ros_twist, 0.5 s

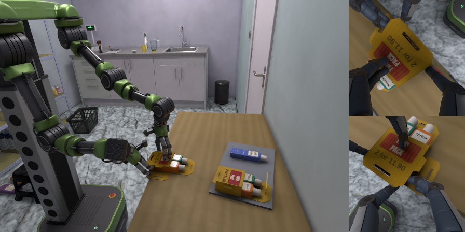R 570 -232 824, 47 32 -82, 53 -85 -3, 20, tips 0 -23 145, 12 5 145, -12 23 145. L 620 -144 839, 9 -29 -95, -54 79 -30, 76, tips 0 47 146, 12 -46 147, -12 -46 146. Base. Camera 812 -982 1435, -14 89 -43, 99 13 -5

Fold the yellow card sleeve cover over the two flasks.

right_twist: {linear: {x: 0.002, y: -0.067, z: 0.014}, angular: {x: 0.00, y: -0.43, z: -0.06}}
right_gripper: {position: 0.028}
right_thumb: {thumb_x: 0.000, thumb_y: -0.012, thumb_z: 0.000}
right_index: {index_x: 0.000, index_y: 0.016, index_z: 0.004}
right_middle: {middle_x: 0.000, middle_y: 0.008, middle_z: 0.000}
left_twist: {linear: {x: 0.002, y: 0.000, z: 0.000}, angular: {x: 0.00, y: 0.00, z: 0.00}}
left_gripper: {position: 0.077}
left_thumb: {thumb_x: 0.000, thumb_y: 0.000, thumb_z: 0.000}
left_index: {index_x: 0.000, index_y: 0.000, index_z: 0.000}
left_middle: {middle_x: 0.000, middle_y: 0.000, middle_z: 0.002}
cmd_vel: {linear: {x: 0.000, y: 0.000}, angular: {z: 0.000}}
